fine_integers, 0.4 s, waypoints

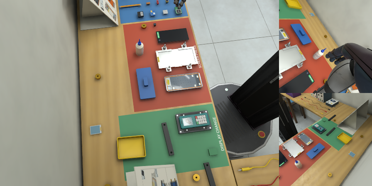R 271 -440 237, 0 0 -100, 100 0 0, 81, tips 13 -10 103, 18 89 104, 3 90 105, -11 90 102, -24 88 86. Base. Camera 763 38 901, -18 -33 -93, -87 49 -1
27099,-43962,23741,-22195,-22213,-58,8060,1252,-1035,10329,1775,8898,10428,330,8961,10528,-1056,8989,10218,-2366,8784,8576,0,0,0

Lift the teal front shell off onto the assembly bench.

27158,-43913,23818,-22203,-22220,-19,8060,1252,-1034,10330,1776,8898,10428,330,8961,10529,-1056,8989,10218,-2366,8784,8577,-1878,833,1845
